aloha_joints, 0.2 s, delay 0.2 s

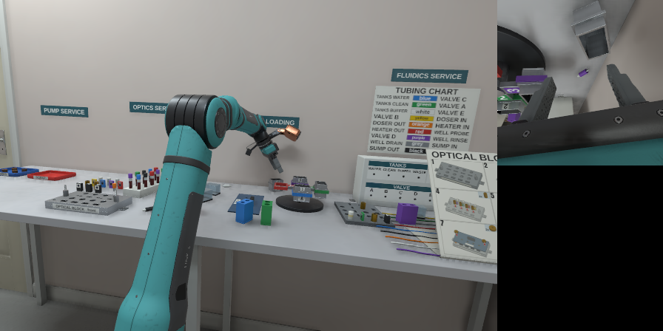R joints 24 17 78 -30 73 70, 771 -429 114, 1 -52 -85, 100 3 -1, 71. Base. Camera -320 -126 312, 97 -15 -17, -14 -99 5
[0.416, 0.303, 1.359, -0.522, 1.268, 1.229, 0.64, 0.000, 0.000, 0.000]

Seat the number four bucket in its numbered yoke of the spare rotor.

[0.392, 0.297, 1.430, -0.611, 1.095, 1.185, 0.64, 0.000, 0.000, 0.000]
